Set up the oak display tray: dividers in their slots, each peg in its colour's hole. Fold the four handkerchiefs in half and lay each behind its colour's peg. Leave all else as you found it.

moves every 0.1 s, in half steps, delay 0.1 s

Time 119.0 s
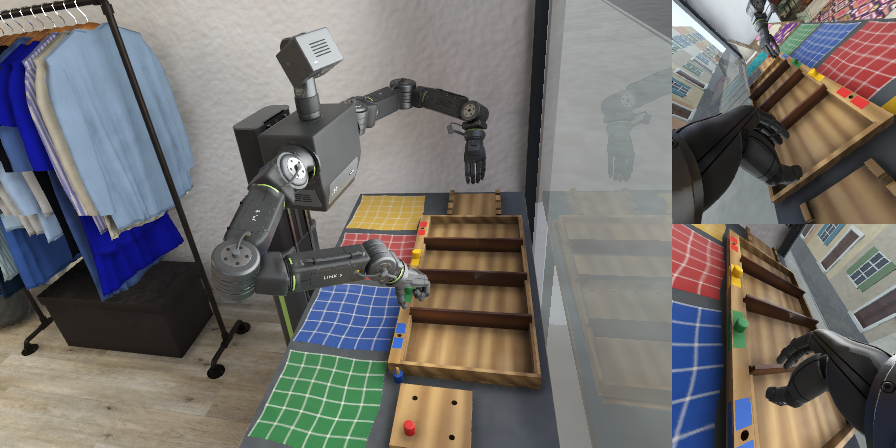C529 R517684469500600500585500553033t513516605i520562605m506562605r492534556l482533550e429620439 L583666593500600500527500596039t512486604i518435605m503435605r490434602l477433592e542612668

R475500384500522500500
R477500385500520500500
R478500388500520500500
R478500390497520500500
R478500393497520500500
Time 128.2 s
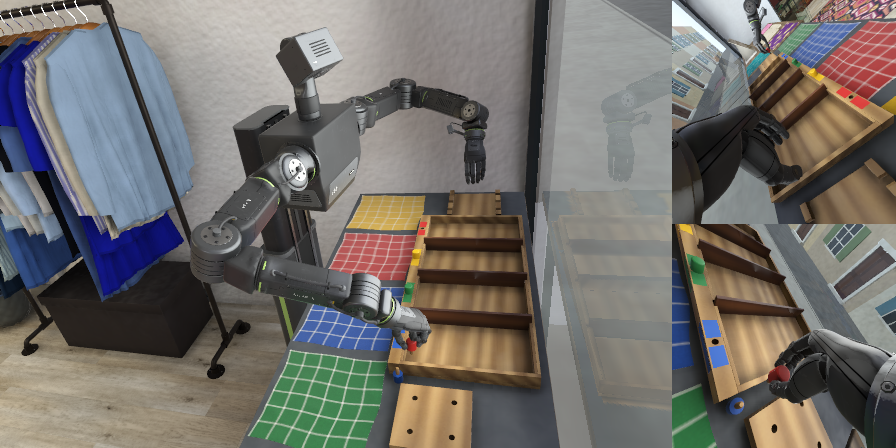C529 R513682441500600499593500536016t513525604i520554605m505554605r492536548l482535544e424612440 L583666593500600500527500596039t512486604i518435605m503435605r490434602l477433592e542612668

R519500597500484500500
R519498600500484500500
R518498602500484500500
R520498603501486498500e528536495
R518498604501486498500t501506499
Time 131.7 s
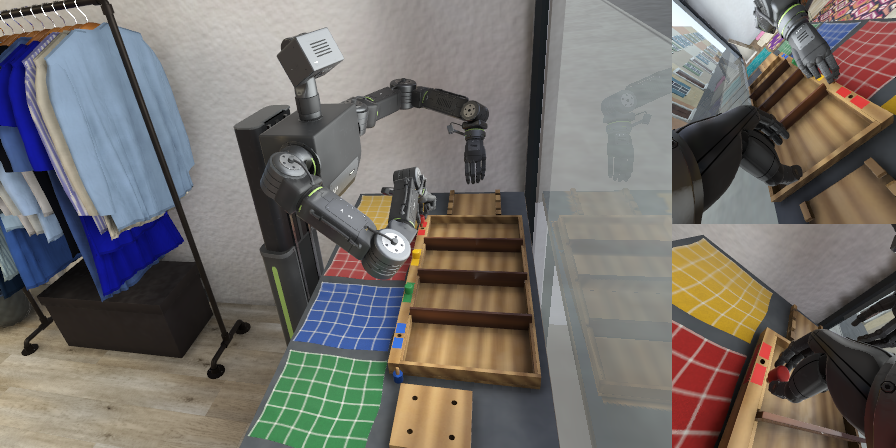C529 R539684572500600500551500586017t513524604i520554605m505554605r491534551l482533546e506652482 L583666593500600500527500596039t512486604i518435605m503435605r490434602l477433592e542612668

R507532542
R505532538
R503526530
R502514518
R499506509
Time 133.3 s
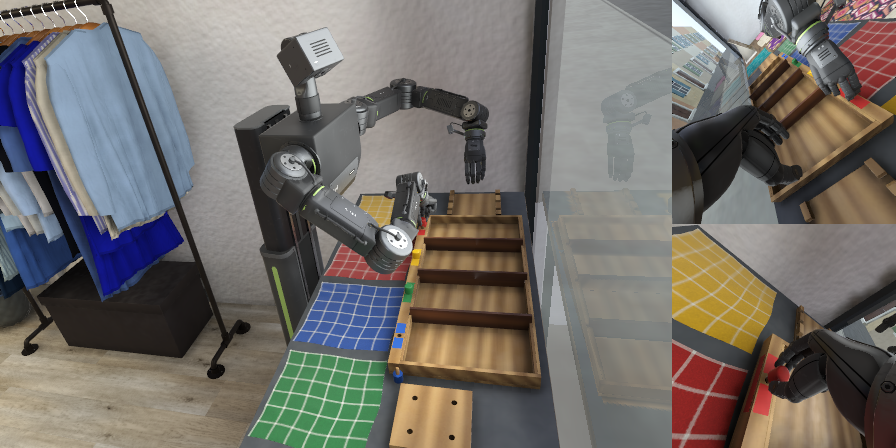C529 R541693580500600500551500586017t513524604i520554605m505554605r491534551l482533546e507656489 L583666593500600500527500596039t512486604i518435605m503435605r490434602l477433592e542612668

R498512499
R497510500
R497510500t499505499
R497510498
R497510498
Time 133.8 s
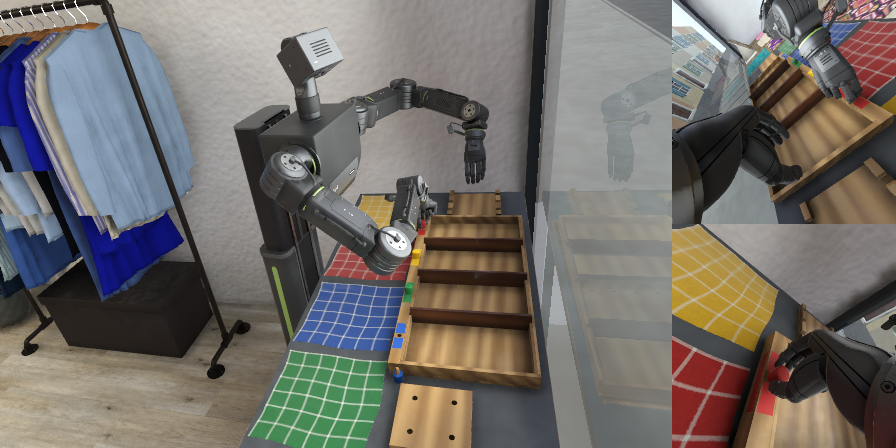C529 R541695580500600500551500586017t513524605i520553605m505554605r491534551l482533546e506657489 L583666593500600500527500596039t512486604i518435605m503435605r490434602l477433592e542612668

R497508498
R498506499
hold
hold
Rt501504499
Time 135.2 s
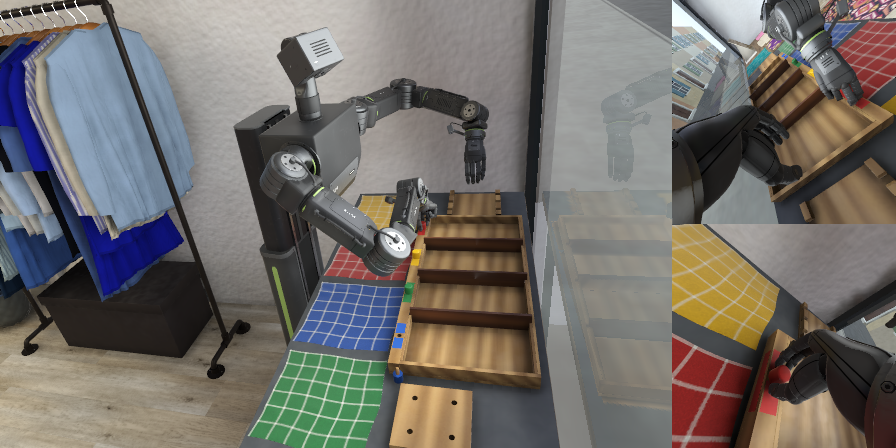C529 R541697580500600500551500586023t512521605i520557605m505557605r491534551l482533546e506657489 L583666593500600500527500596039t512486604i518435605m503435605r490434602l477433592e542612668

Rt501495500
Ri500504500l500500501
Rr500500502l500500501
Rl500500501
Rr500500502l500500501
Rl500500501
Rl500500501
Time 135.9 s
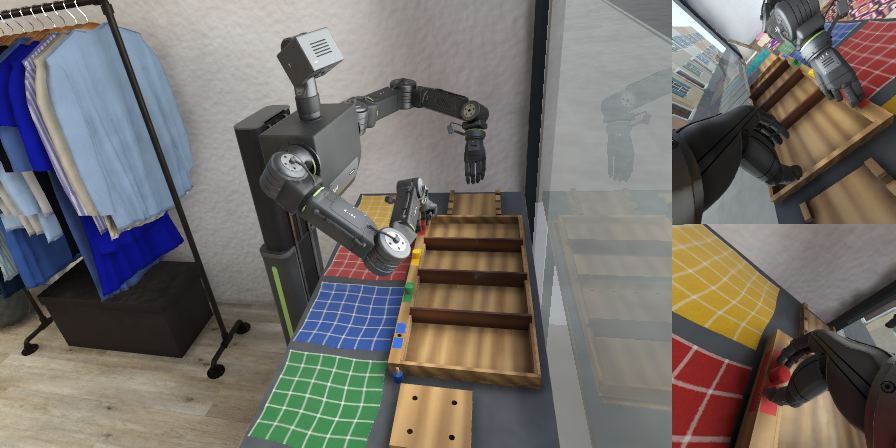C529 R541696580500600500551500586033t513516605i520562605m505563605r492533556l482533550e506657489 L583666593500600500527500596039t512486604i518435605m503435605r490434602l477433592e542612668

hold
Rl501500501
Rr500499501
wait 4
R497498498
hold
hold
R497500498
hold
hold
R498482499t500501500i500499500m500499500
R498464499t500502500i500498500m500498500
R498444499t500505499r500500499
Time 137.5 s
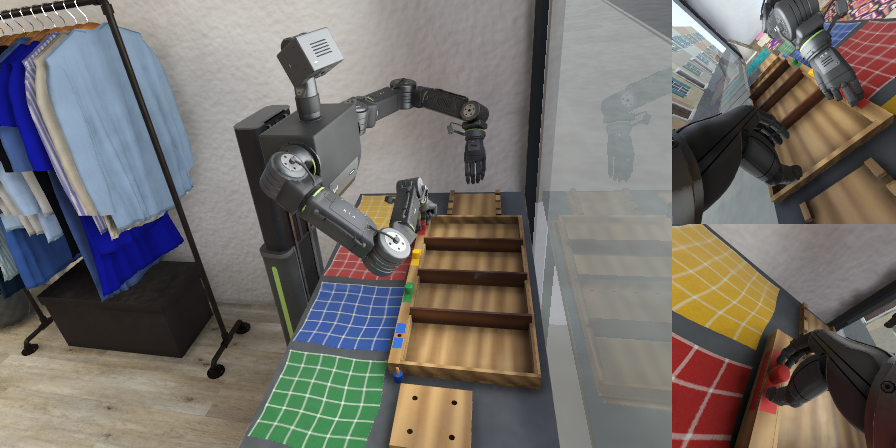C529 R541695580500600500551500586032t513517605i520561605m505562605r492533556l482533550e506656489 L583666593500600500527500596039t512486604i518435605m503435605r490434602l477433592e542612668

R497434498t500502500
R494432488t500504500i500498500m500499500
R491432479t500499500i499500500m501500500e516466477
R489440467t500499500i500499500m500499500e517456466
R489450465e516448460
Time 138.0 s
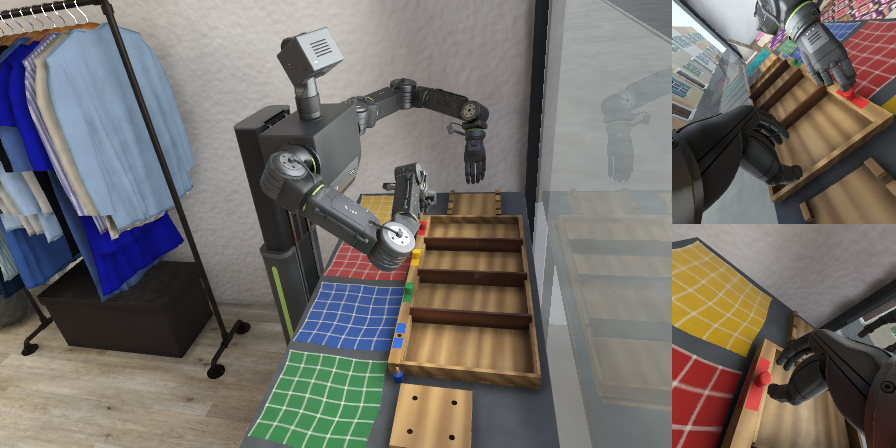C529 R540682577500600500551500586028t513520604i520560605m505560605r492533555l482533550e509651486 L583666593500600500527500596039t512486604i518435605m503435605r490434602l477433592e542612668

R490468473e512458469
R493482485
hold
hold
R497498498
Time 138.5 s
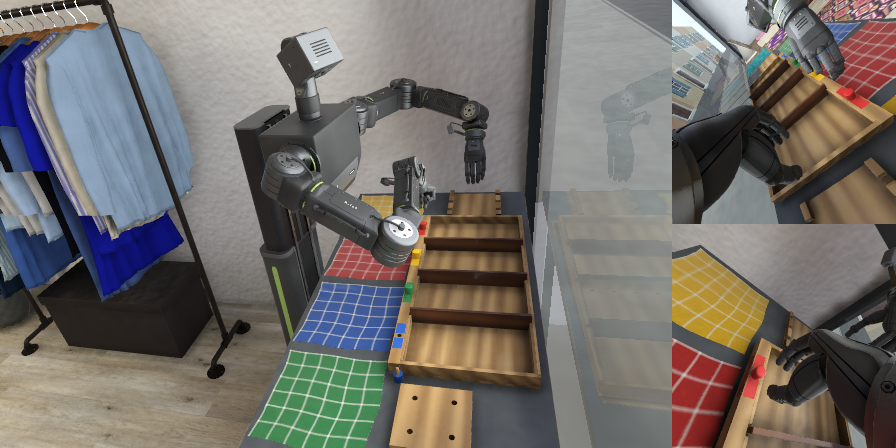C529 R539678574500600500551500586027t513519604i520559605m505560605r492533555l482533550e511645482 L583666593500600500527500596039t512486604i518435605m503435605r490434602l477433592e542612668

hold
B499498500
B494492499
B488484497
B482475495
B476468494
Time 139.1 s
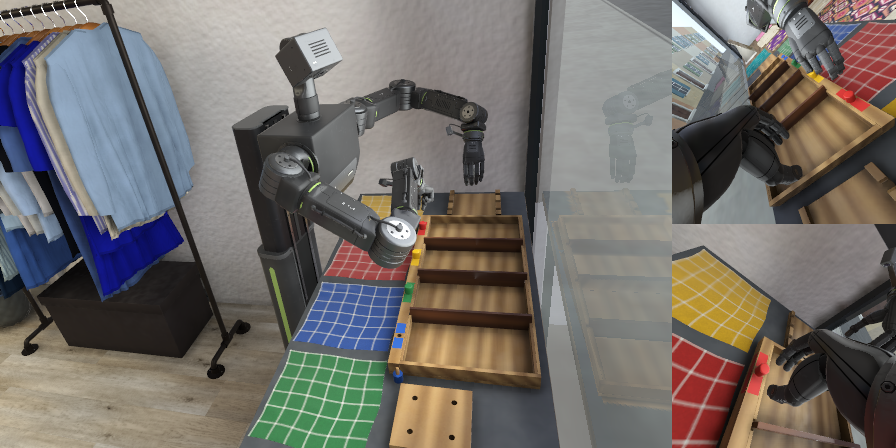C529 R535678571500600500551501586027t513519604i520559605m505560605r492533555l482533550e503645477 L579666590500600500528500596039t512486604i518435605m503435605r490434602l477433592e536612664

B471461493
B467455491
B464450490
B461447490
B459445490
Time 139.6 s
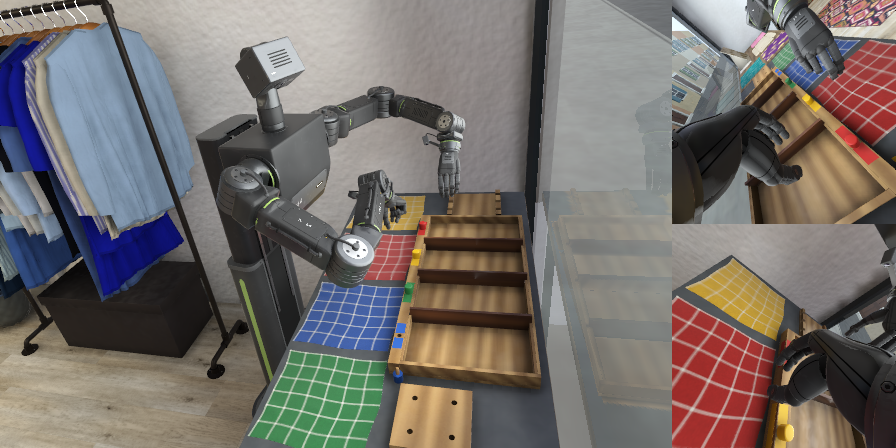C529 R509678555500600500554500584027t513519604i520559605m505560605r492533555l482533550e473645461 L554666572500600500531500595039t512486604i518435605m503435605r490434602l477433592e512612647

B459445490
B460446490
B462448490
B465452491
B468457492
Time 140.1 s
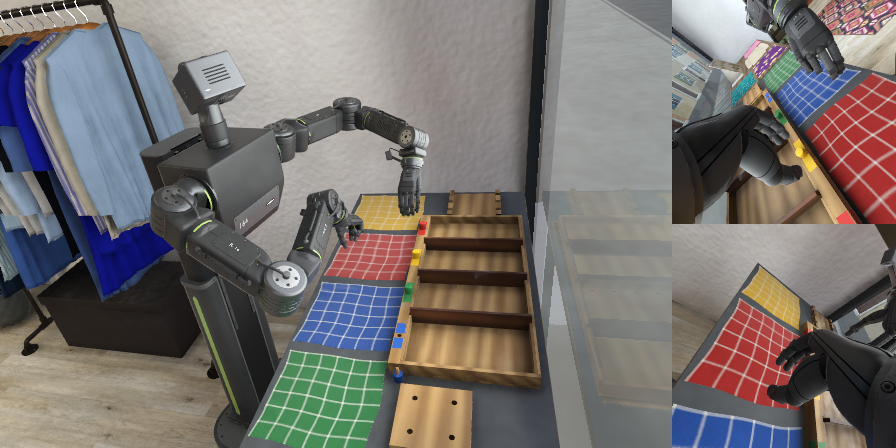C529 R477678536500600500557500582027t513519604i520559605m505560605r492533555l482533550e439645445 L522666552500600500534500594039t512486604i518435605m503435605r490434602l477433592e484612628

B473463493
B478470494
B484478496
B490487498
hold
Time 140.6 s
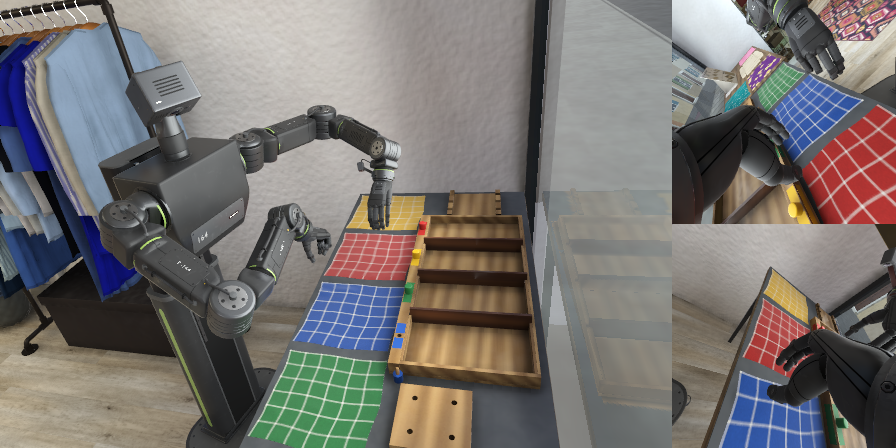C529 R458678526500600500559500581027t513519604i520559605m505560605r492533555l482533550e421645437 L503666541500600500536500593039t512486604i518435605m503435605r490434602l477433592e470612619

hold
hold
hold
hold
hold
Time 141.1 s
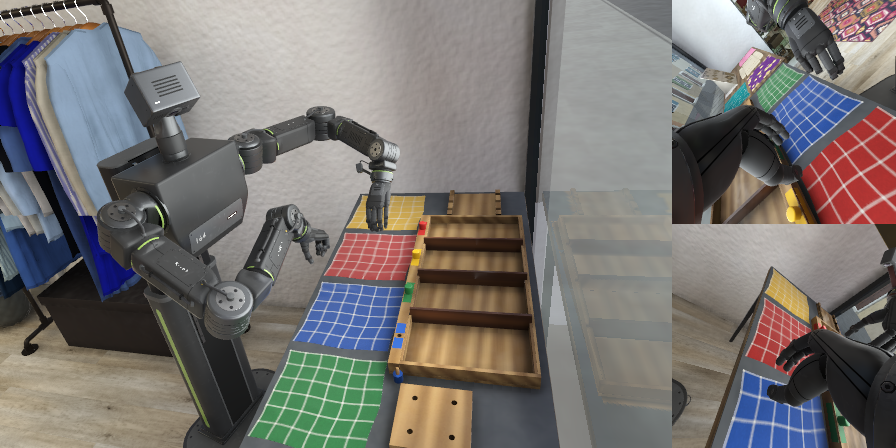C529 R458678526500600500559500581027t513519604i520559605m505560605r492533555l482533550e420645437 L503666541500600500536500593039t512486604i518435605m503435605r490434602l477433592e469612620

hold
hold
hold
hold
hold
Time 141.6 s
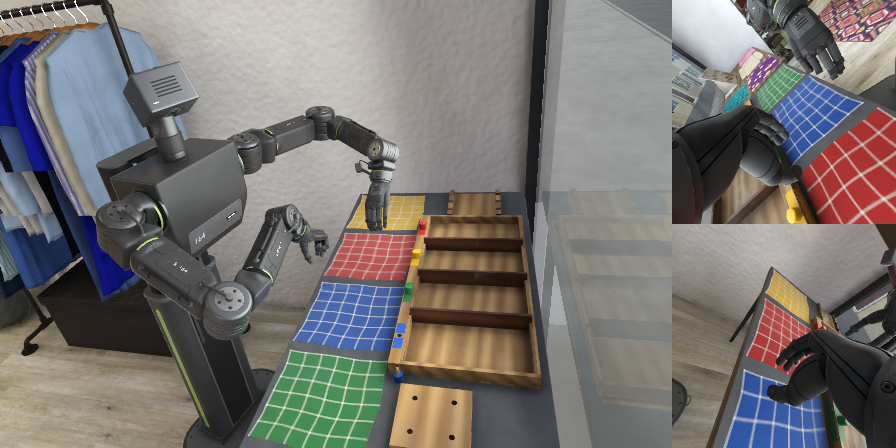C529 R458678526500600500559500581027t513519604i520559605m505560605r492533555l482533550e420645437 L503666541500600500536500593039t512486604i518434605m503435605r490434602l477433592e469612620

Lt501502501i500498501m500499500
Lt500507501i500492501m500495500r500506498l500501500
Lt500515501i501484501m501487501r500522487l502516497
Lt500519499i502483500m502481501r501530471l505531484
Lt501517498i502486498m502482500r502523461l505531466
Li501493498m501489499r502510471l503516464
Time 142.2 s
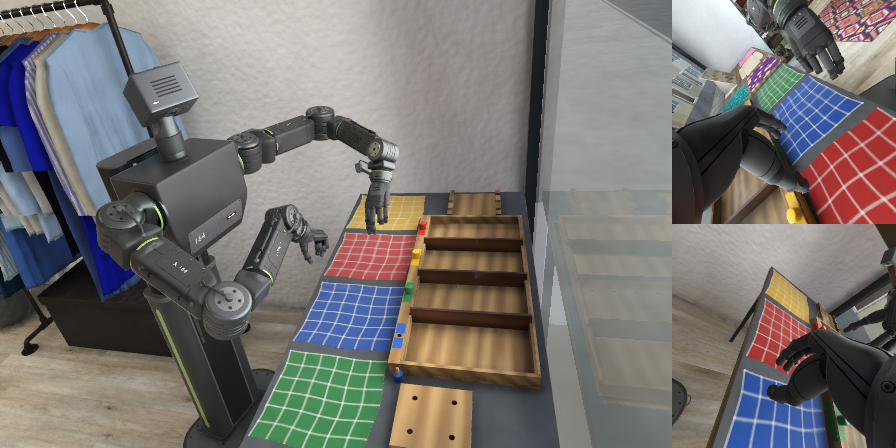C529 R458678526500600500559500581027t513519604i520559605m505560605r492533555l482533550e420645437 L503666541500600500536500593081t513508604i520413605m505413606r491466566l482467566e469612620

Lt500504499r501502486l501504479
hold
Lr500499496l500500496
R500498493500502500500 L504498495500498503500r500500498l500500498
R504498481500508500500 L511498488499494509500i500501500r500499498l500499498
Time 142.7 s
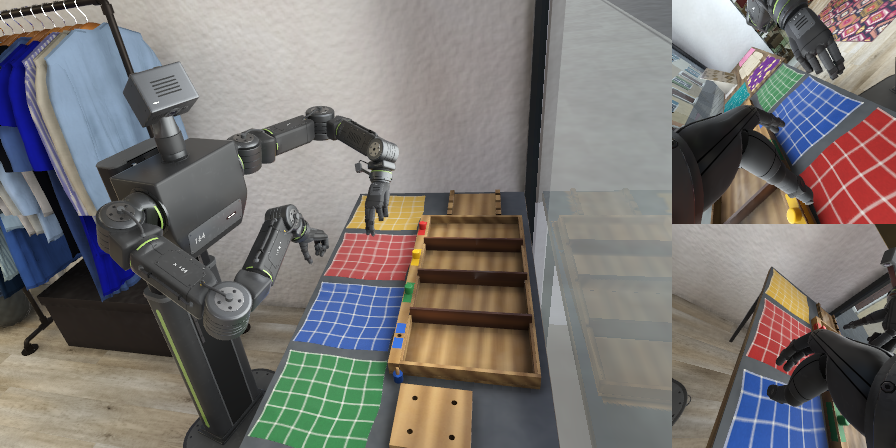C529 R458678526500600500559500581027t513519604i520559605m505560605r492533555l482533550e420645437 L503666541500600500536500593081t513510603i520411604m505411606r492467556l482468551e469612619

R511500468500512500500 L518496481496490512500t500497501i500502501m500501500r500500499
R515500459500516500500 L522496476496488516500t500492502i500504501m500504500r500500498l500500498
R517500453500518500500 L524496473493486520500t500499501i500499500m500501500r500500499l500500499
R519498450500520500500 L528496471494484523500t500499500i500499500
R521498446500522500500 L531496468494482523500t500501500i500499500m500501500r500500501l500500501
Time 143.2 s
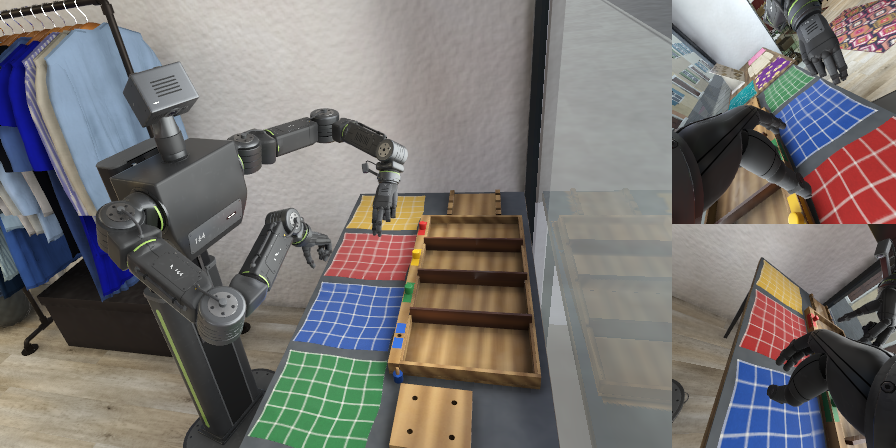C529 R461678518500600500567500574027t513519604i520559605m505560605r492533555l482533550e417645432 L508666536488599496528507596081t513507604i520413605m505412606r492466555l482467549e474614615

R523498445500522500500 L532496466494482525500t500501500m500499500
R523500440500524500500 L533498465494480525500t500501500
R526500437500526497500 L534498463493480527500t500492502i500504501m500504500r500500499l500500499
R525500434500526497500 L534498460492478529500t500497500i500501500m500502499r499500500l500500499
R526498433498528499500 L533498457492478531500t500498500i500502500m500504500
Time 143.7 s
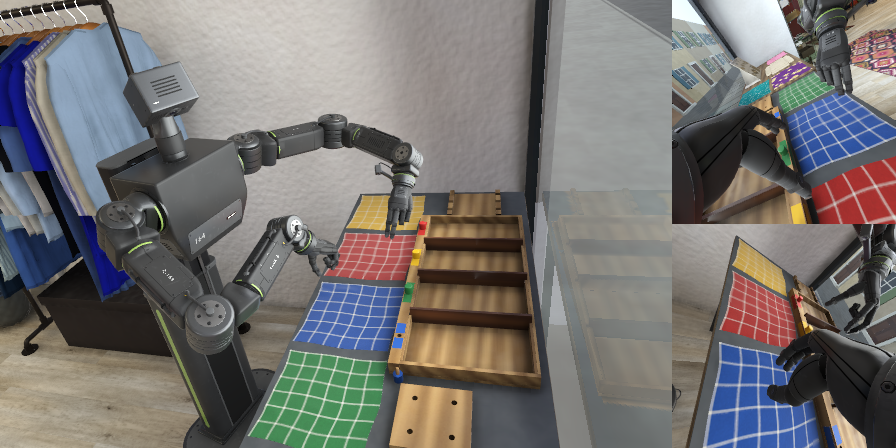C529 R466678506500600500578500562027t513519604i520559605m505560605r492533555l482533550e412645426 L514665529471595489513515598074t513503605i520417606m505415605r492467555l482467550e480618607

R528498434500528500500m500499500 L533498457492478531500t500499500i500499500m500501500
R529500432500530500500 L533498455492476531500t500486501i500507501m500508500r500499498l500500499
R530500431500530500500 L533498455492476531500t500498500i500503500m500504500r501500500l500500501
R531500429500530500500 L531498453491474533500t500492500i500504500m500505500r500500499l501500500
R530500428500532500500t500501500 L530500452491474533500t500505499i500497499m500501500r500500501l501500501e522516449
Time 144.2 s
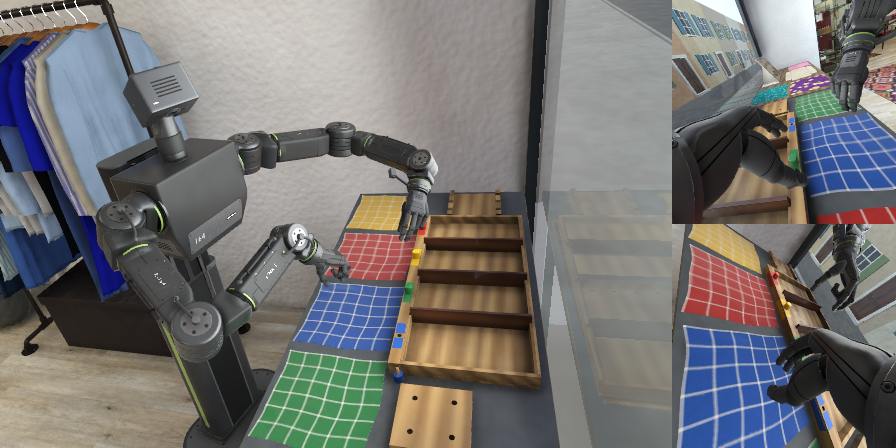C529 R473678493500600500589500545027t513519604i520559605m505559605r492533555l482533550e408644421 L521665520453585478493521597063t513496606i520421606m505421605r492466555l482467550e485622597

R531500429498532499500 L528500451490474535500t500503500i500498500m500502500
R533500427498532499500e487490483 L527500453491474536500t500494500i500504500m500506500r500500499l500500499
R533500427498532499500 L525500452491474536500t500501499i500501499m500501500r500500501l499500500
R533500430501532498500i500499500 L523502450491474536500t500501499i500502499m500501500l500500501e508534451
R531500429500532500500 L522502449491474536500t500502499i500502499r500500501l500500501e501540454
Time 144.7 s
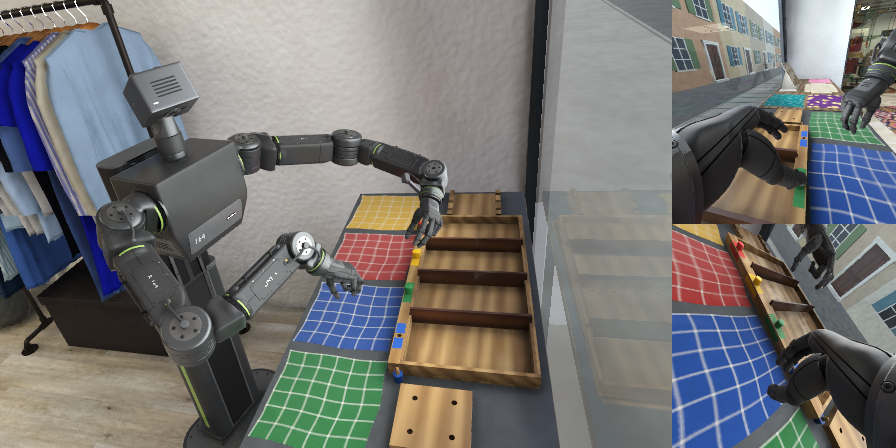C529 R480678479500600500597500524026t513520604i520559605m505559605r492533555l482533550e405643418 L527665510438570464470522593061t513497605i520422605m505424605r492466556l482467550e488626588

R533500430500532500500 L519502450490474535500t500498500i500502500m500502500e500544456
R532500432498532499500 L518502451491474536500t500489500i500505500m500507499r500500498l500500498e500540456
R532500432498532499500 L515502452491474536500t500498500m500502500r500500499l501500500e496540460
R531500433498532499500 L512502452491474536500t500494500i500505500m500503500l501500500e494540464
R531500436500532500500 L510502453490474535500t501489499i500508500m500506499r500500498l500500498e493540468
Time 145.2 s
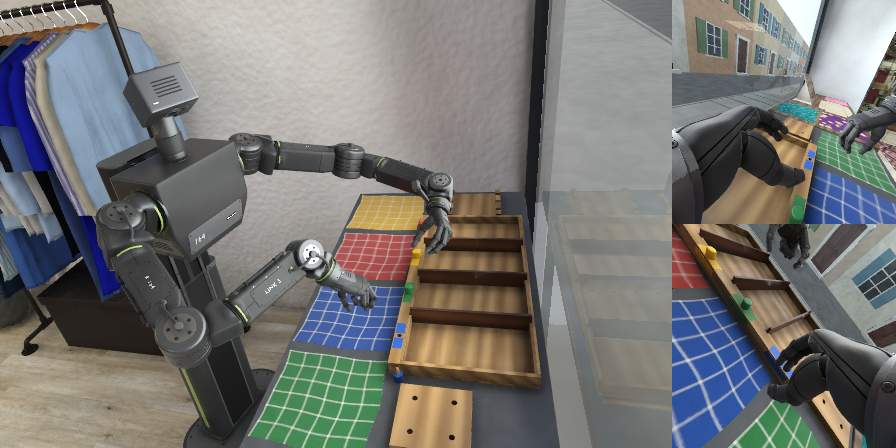C529 R487679465499600500600501503026t513520604i520558605m505559605r492533555l482533550e404642417 L531665499431550448450517585051t513491605i520428605m505429605r492466555l482467550e488634580

R530502438501532498500 L510502453490474535500t500501500i500501500m500501500r500500501l500500501e489538470
R531502441501532498500t500503500i500499500m500499500 L508502454491474533500t500503500i500501500m500499500r500500501l500500501e490538473
R529502439498530499500t500507498i499497499m500497499r500501498l500500498 L507502456491474533500t499504500i500501500m500500501e489538475
R528502444498528499500t500501500i500499500m500499500r500500501l500499500 L503502458492476531500t500501500i500501500m500501500e486538478
R527500445498528499500t500498500i500501500r500500501l500500501 L500502458492478531500m500501500e485538479
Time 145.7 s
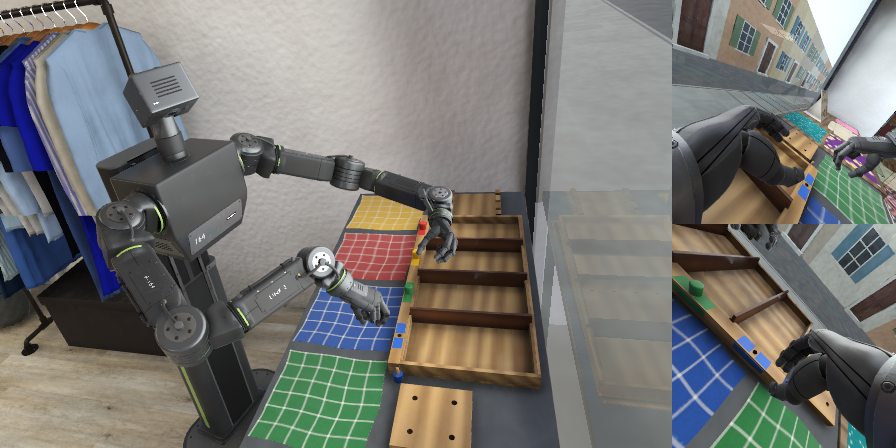C529 R493679453500600500598500481019t513524604i520556605m505557604r492534554l482533549e405641417 L533665490432530434433508573045t513490605i520432605m505432605r492466555l482467550e486641575

R526502450498526499500l500500501 L499502460492478529500t500498500i500501500m500501500e484538481
R526504450498524499500 L499502460488478526500t500493499i500504500m500503500r500500499l500500499e481540482
R524514453500522500500 L500502463486478522500t500498500i500501500m500501500r500499500l501500500e478542479
R522526456500518500500 L496504465486478517500t500491499i500505500m500505499r500500499l500500499e475544480
R521538461500516500500 L495504466485478514500t500501500i500501500m500502500r500500501l500500501e476542482
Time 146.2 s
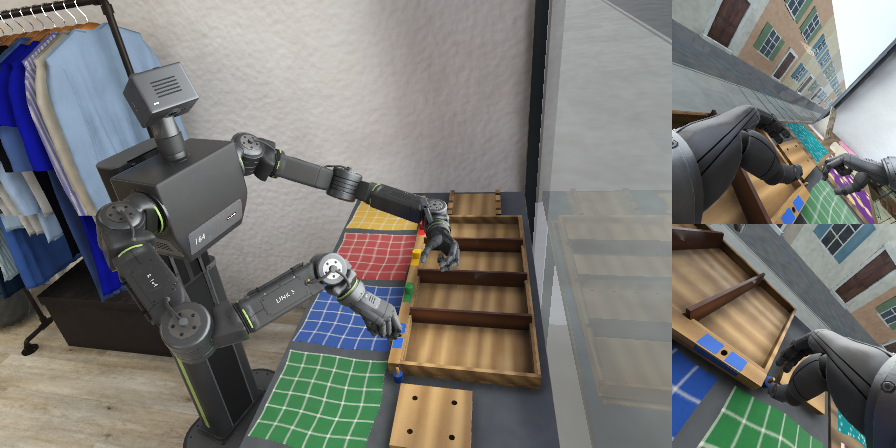C529 R499681443499600501594501466024t513521604i520558605m505557605r492534556l482533550e408641419 L534665482438514423422501563038t513485604i520435605m505434605r492466555l482467550e482649572

R519546464498514499500 L493506468485480511500t500496500i500502500m500502500r500501500l500499500e477538481
R516548467498512499500 L494506471485482511500t500502500r500500501l500500501e478536479
R515546472500512497500 L493506473486484509500e478534479
R511536478 L495504479490486507500t500502500e481526482
R505522486
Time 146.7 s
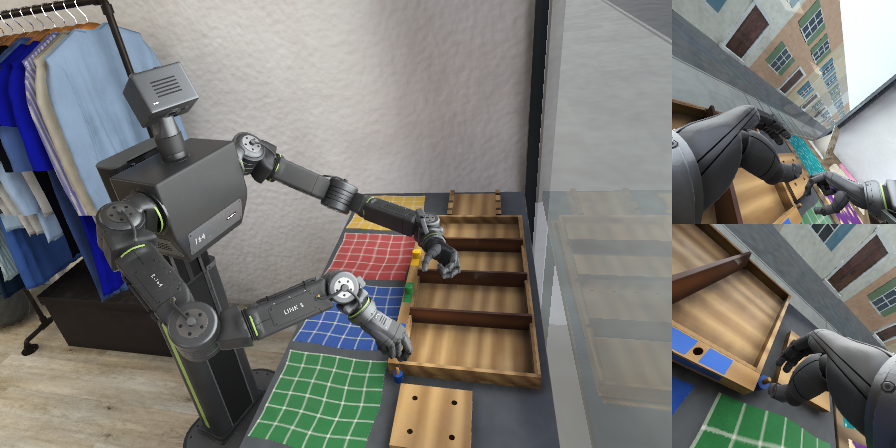C529 R503691437500600500591500458024t513521604i520558605m505557605r492534556l482533550e409644422 L533666476447502415415500553035t513484604i520436605m505436605r492466556l482467551e477656569

hold
R498502499
L496498499
hold
Ri500501500
R497504500t500505500i500498500m500498500r500500499l500500499
R497512500t500501500i500499500m500500501r500501500l501500500
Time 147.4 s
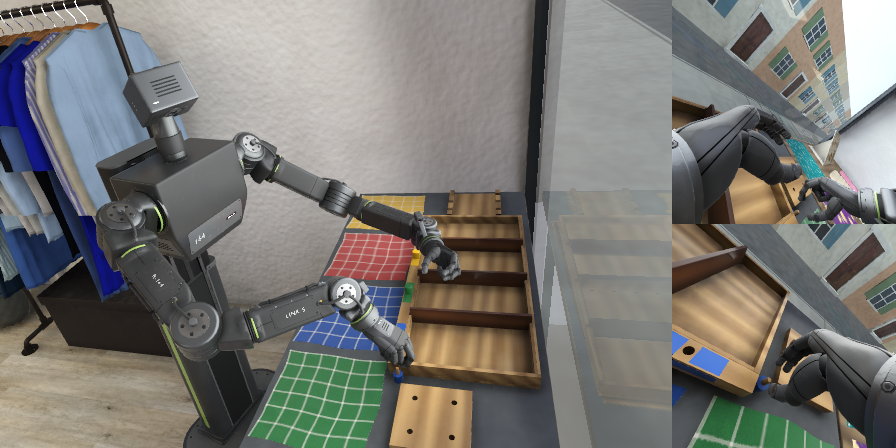C529 R503692436500600500590500457024t513521604i520558605m505557605r492534556l482533550e409644422 L533666475449500414414500551036t513485604i520436605m505436605r492466556l482467551e476657569

R497520500t500503500i500498500m500499500r500500499
R498524499499500502500t500499500r500500501l500500501
R498526499
R497526500i500501500
R497524500i500500501
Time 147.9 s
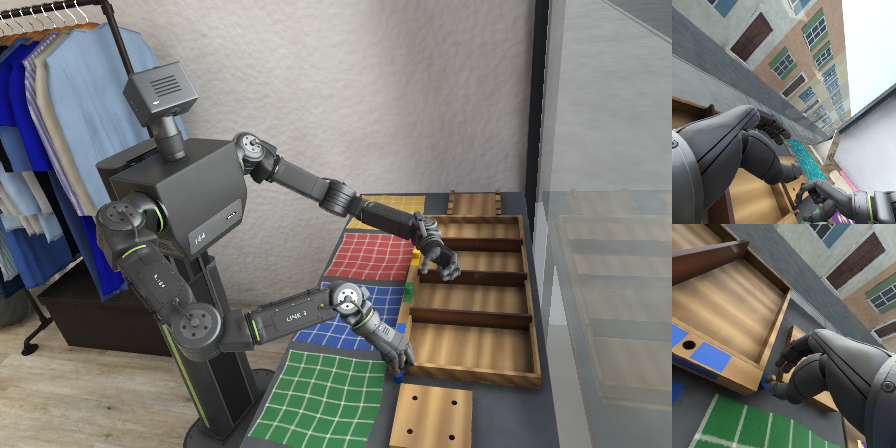C529 R503696436500600500590500457020t513523604i520556605m505556605r492534556l482533550e409646424 L533666475449500414414500551036t513485604i520436605m505436605r492466556l482467551e476657569

R497520500500502500500
Ri500499500
hold
hold
hold
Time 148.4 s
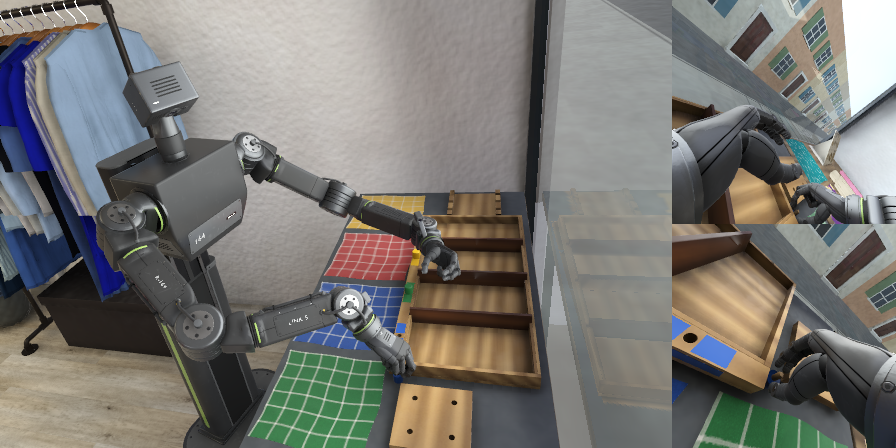C529 R503700436499600500590500456021t513523604i520556605m505556605r492534556l482533550e409647425 L533666475449500414414500551036t513485604i520436605m505436605r492466556l482467551e476657569

Rt500502500i500496500m500497500
Rt500504500i500495500m500496500
Ri500495500m500496500
Rt500503500i500494500m500496500
Rt500503500i500496500m500496500
Rt500503500m500496500
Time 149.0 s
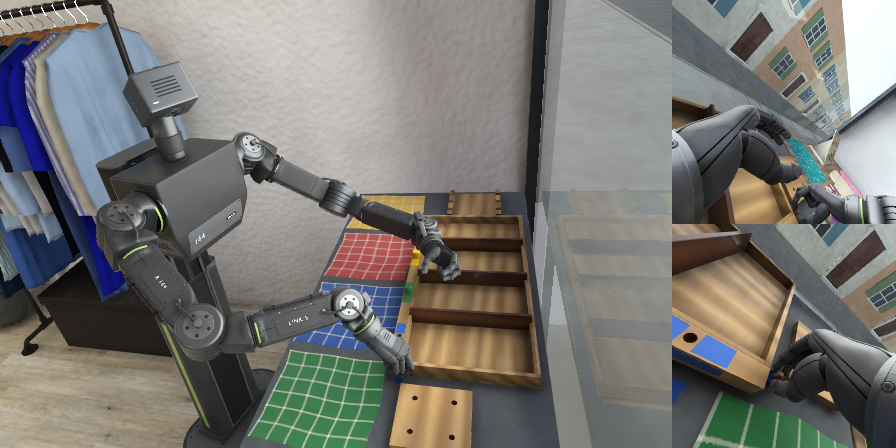C529 R503700436499600500590500456010t513527604i520549606m505551605r492534556l482533550e409647425 L533666475449500414414500551036t513485604i520436605m505436605r492466556l482467551e476657569

Rt500503500
Rm501500500
Rt500503499i500497499m500498499r500500499l501500499
Rt500501500i500499500m500499500
Rt500502500i500498500
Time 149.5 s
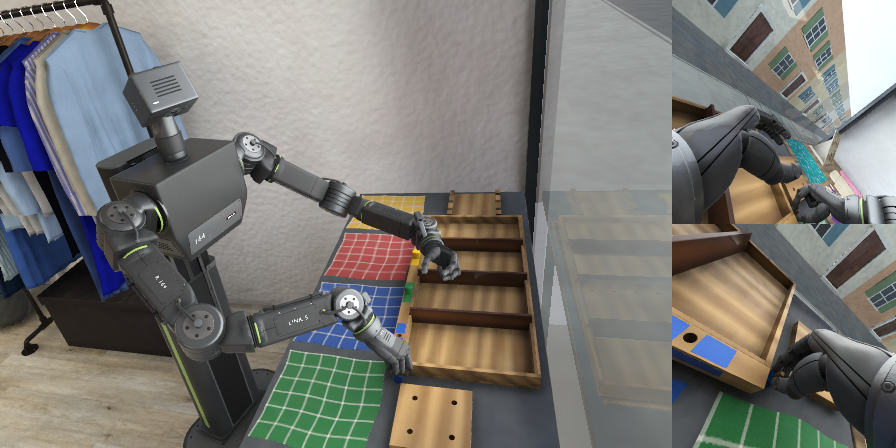C529 R503700436499600500590500456004t513530604i520546605m505547605r492534555l482533550e409647425 L533666475449500414414500551036t513485604i520436605m505436605r492466556l482467551e476657569

Rt500503499i499498499r500500498l500500499
Rt500504499m500498499l500500498
Ri500498499r500500497
Rl500500498
Rr500501498
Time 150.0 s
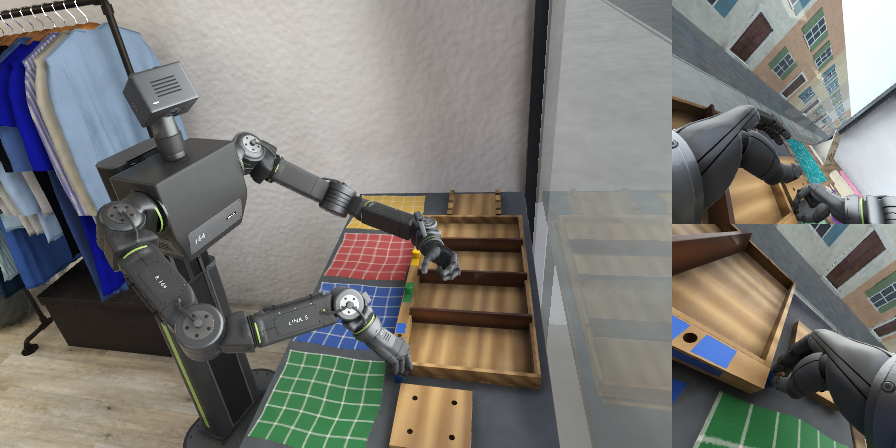C529 R503700436499600500590500456003t513531604i520546605m505547605r492534553l482533548e409647425 L533666475449500414414500551036t513485604i520436605m505436605r492466556l482467551e476657569

Rl500501499
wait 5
R497496500
R497494500
R497492500
R498490499
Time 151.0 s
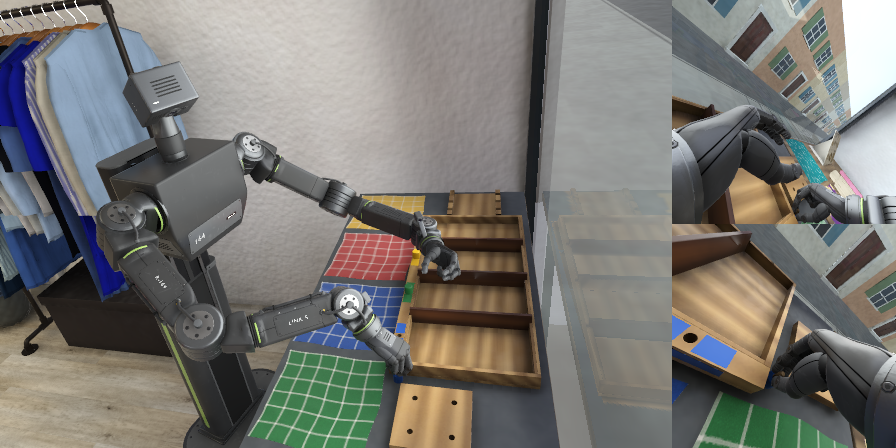C529 R503699436499600500590500456002t513531604i520545605m505547605r492535551l482534546e409647425 L533666475449500414414500551036t513485604i520436605m505436605r492466556l482467551e476657569

R498488499
R498486499
R497486500
R497486500
R496488499
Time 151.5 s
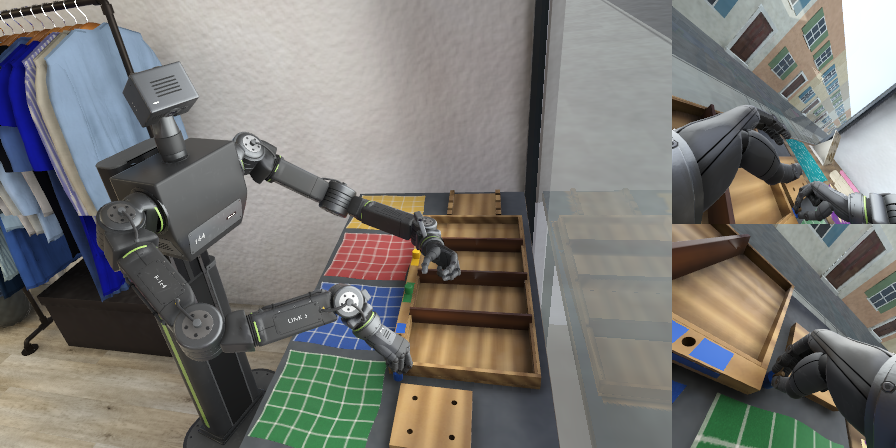C529 R503697436499600500590500456002t513531604i520545605m505547605r492535551l482534546e409646424 L533666475449500414414500551036t513485604i520436605m505436605r492466556l482467551e476657569

R497490498
R498492499
hold
Rt501503499m500498499
R497498500
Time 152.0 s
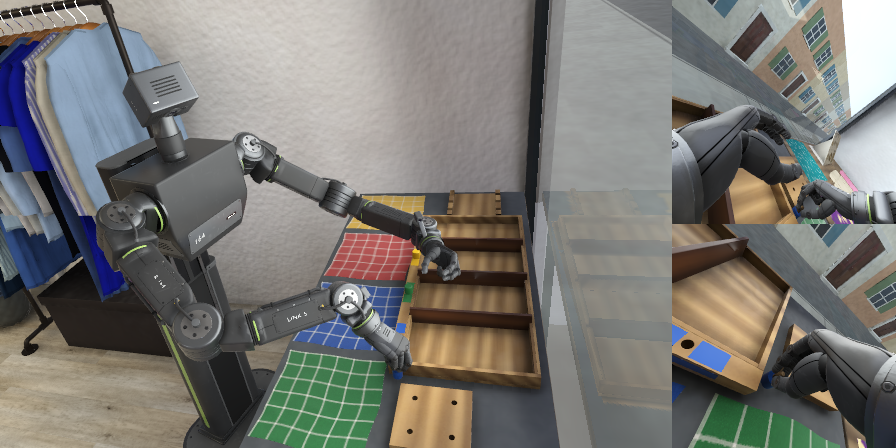C529 R503696436499600500590500456002t513531604i520545605m505547605r492535551l482534546e409646424 L533666475449500414414500551036t513485604i520436605m505436605r492466556l482467551e476657569

hold
hold
R497488500
R497478500
R497466500
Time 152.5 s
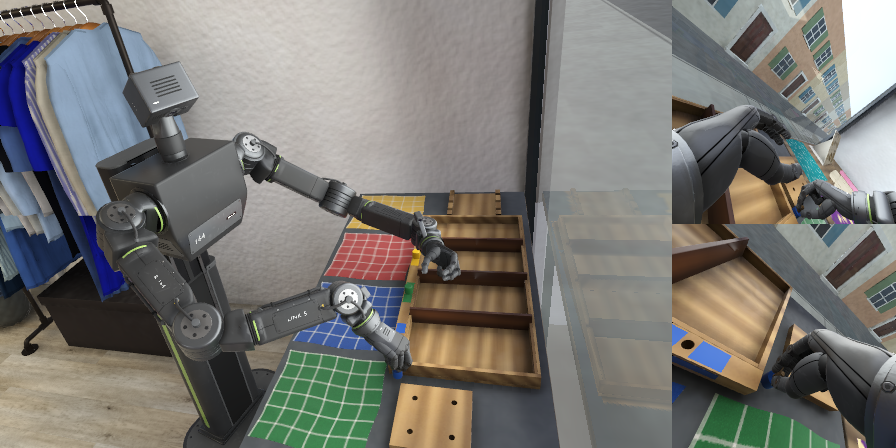C529 R503694436499600500590500456002t513531604i520545605m505547605r492535551l482534546e409645423 L533666475449500414414500551036t513485604i520436605m505436605r492466556l482467551e476657569

R499462502
R500460500
R500460500
R500460500503500500500
R500462500508500496500
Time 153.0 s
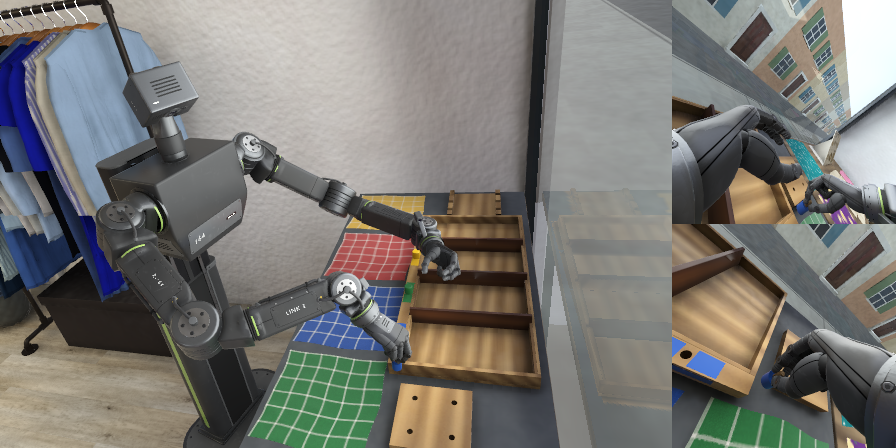C529 R504688436499600500590500456002t513531604i520545605m505547605r492535551l482534546e410643422 L533666475449500414414500551036t513485604i520436605m505436605r492466556l482467551e476657569

R501464498516500492500e493488485
R501466498524502488500
R504468501529502484500
R508468503532502483500
R510470507534502483500
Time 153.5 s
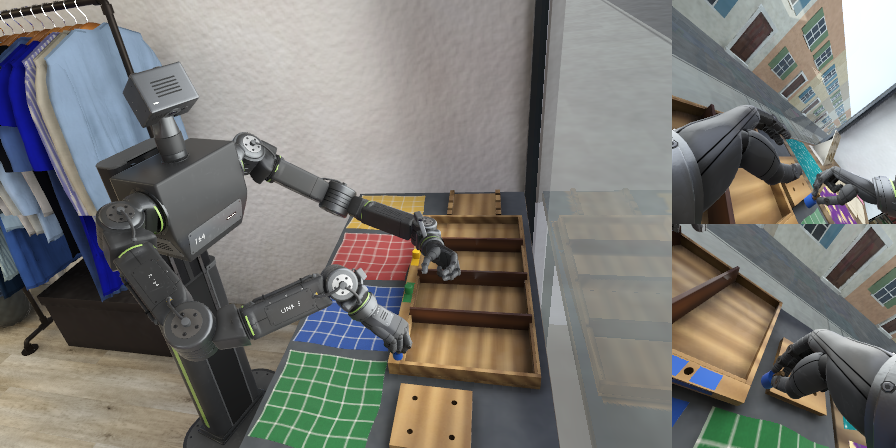C529 R505681436506599513590500456002t513531604i520545605m505547605r492535551l482534546e407642419 L533666475449500414414500551036t513485604i520436605m505436605r492466556l482467551e476657569

R511470508536502481500
R513472512537504480500
R515476513537504480500
R517478514537504480500
R517478514540502479500
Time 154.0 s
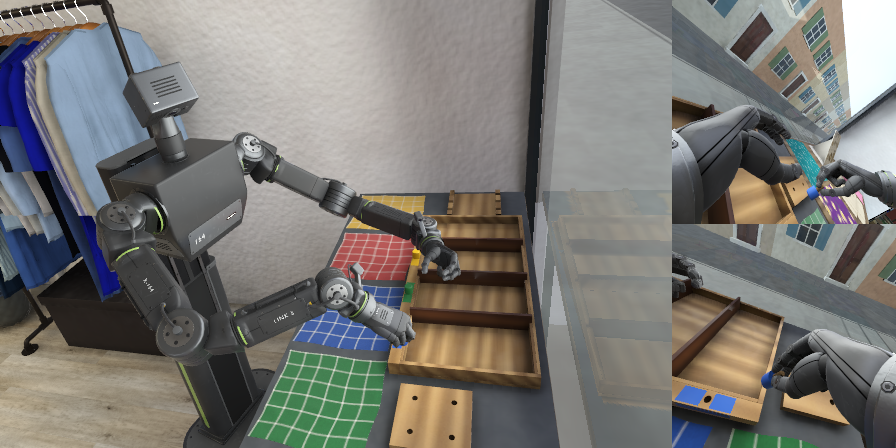C529 R508675439519591536589500454002t513531604i520545605m505547605r492535551l482534546e405645419 L533666475449500414414500551036t513485604i520436605m505436605r492466556l482467551e476657569

R516480516540502479500
R516482516540502479500
R513486517538504478500
R512486514538504478500
R511488513538504478500e492522511
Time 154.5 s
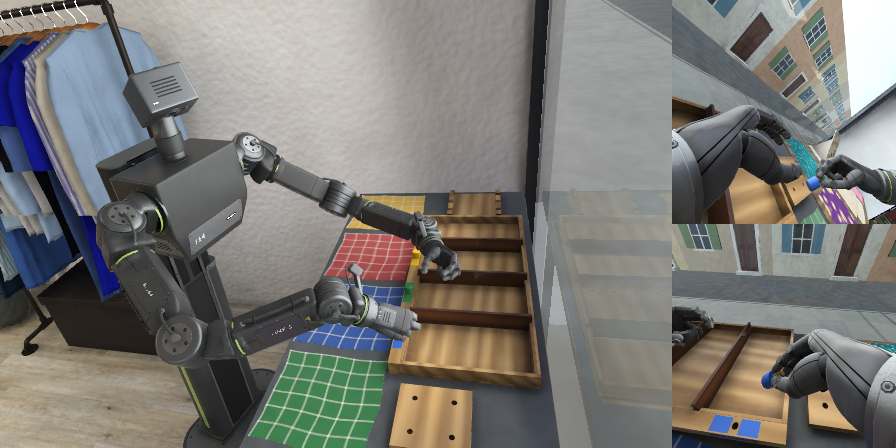C529 R512672443531575558588500452002t513531604i520545605m505547605r492535551l482534546e403649421 L533666475449500414414500551036t513485604i520436605m505436605r492466556l482467551e476657569

R511488513537502480500
R509490514537502480500
R509492514535502479500
R508492513535502479500
R509492511535502479500
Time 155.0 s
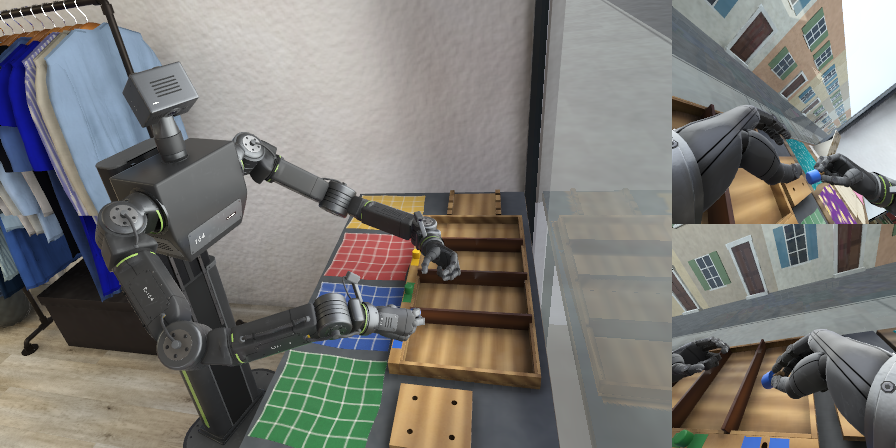C529 R515669446541553574587500451002t513531604i520545605m505547605r492535551l482534546e401654424 L533666475449500414414500551036t513485604i520436605m505436605r492466556l482467551e476657569

R506494512534502480500
R506494512533502482500
R506496512531504481500
R506496512530504482500
R506496512529502484500
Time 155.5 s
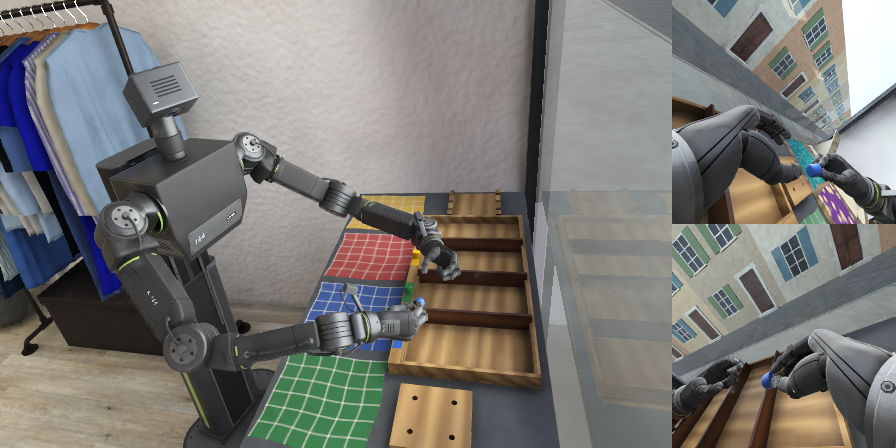C529 R517667448548529583587500450002t513531604i520545605m505547605r492535551l482534546e401660430 L533666475449500414414500551036t513485604i520436605m505436605r492466556l482467551e476657569

R505498511526502484500
R505498511525502486500
R503500510523502485500
R503500510522502486500
R503500507518502488500
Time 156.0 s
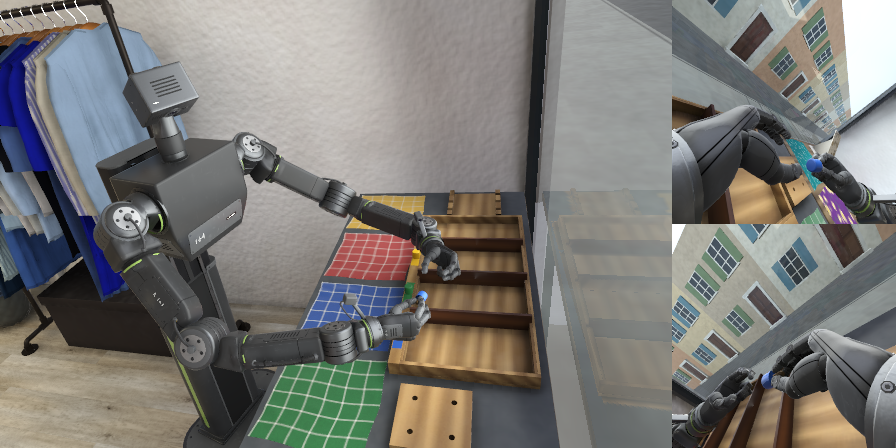C529 R519667450551509586586500449002t513531604i520545605m505547605r492535551l482534546e403665439 L533666475449500414414500551036t513485604i520436605m505436605r492466556l482467551e476657569

R501500506513502492500
R499498504508500496500
hold
hold
hold
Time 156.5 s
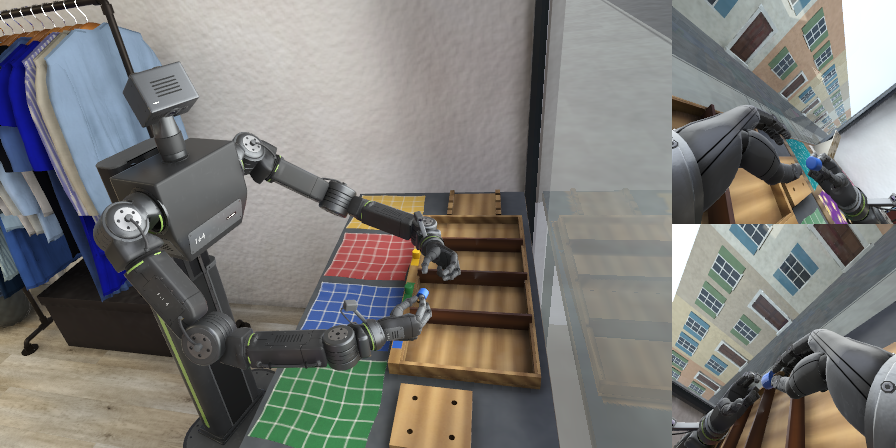C529 R519666451551500586586500449002t513531604i520545605m505547605r492535551l482534546e404666442 L533666475449500414414500551036t513485604i520436605m505436605r492466556l482467551e476657569

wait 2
L494498495
L491498489t500499500
L486500482t500500501
L484500478t500500501
L482500474m500501500
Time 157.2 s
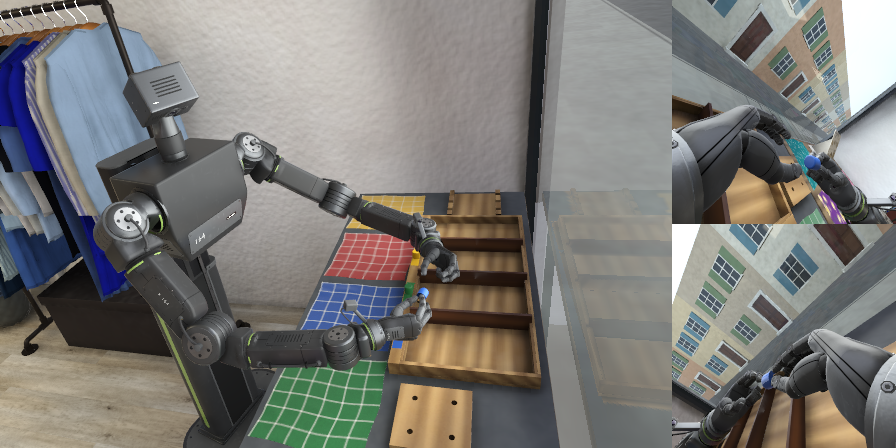C529 R520666451551500586586500449002t513531604i520545605m505547605r492535551l482534546e404666442 L532666473449500414414500551036t513485605i520436605m505436605r492466556l482467551e476658568

L481498472t500500499i500501500
L479498470t500500499
L478498469
L479498468
L479498468
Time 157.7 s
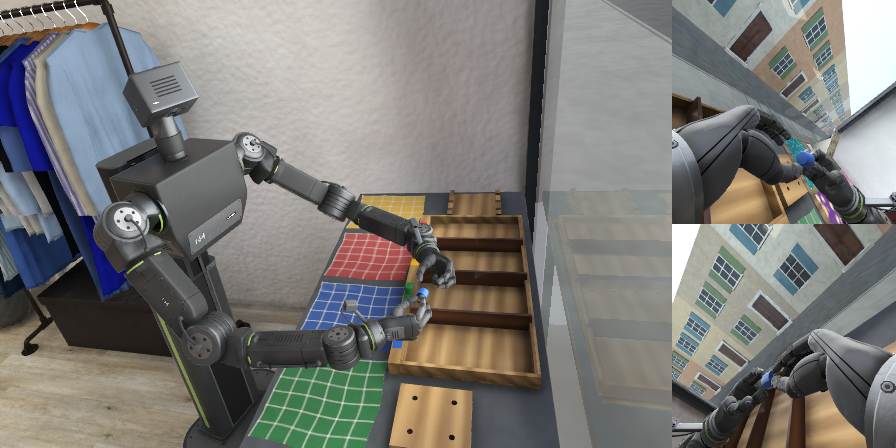C529 R520666451551500586586500449002t513531604i520545605m505547605r492535551l482534546e404666442 L528666467449500414414500551035t513484604i520437605m505437605r492466556l482467551e475659566

L479498468
L478498469
L480498473
L482498474
L484498478
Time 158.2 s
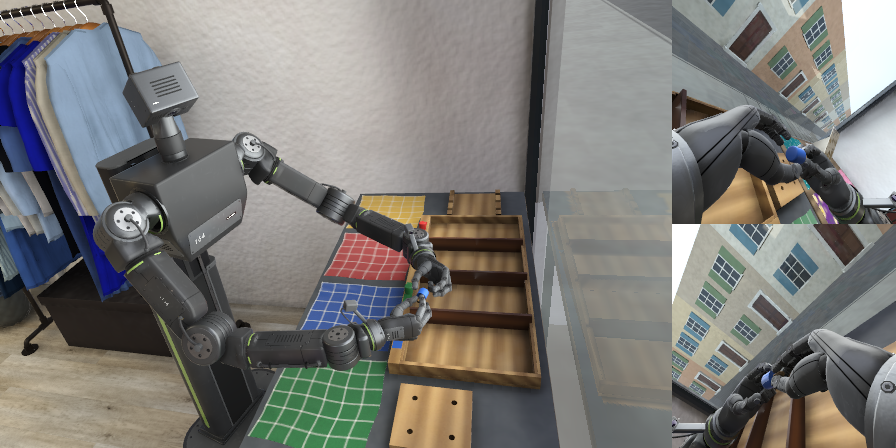C529 R519666451551500586586500449002t513531604i520545605m505547605r492535551l482534546e404666442 L525666461449500414414500551035t513485604i520437605m505437605r492466556l482467551e474660563

L485498479
L489498487
hold
hold
hold
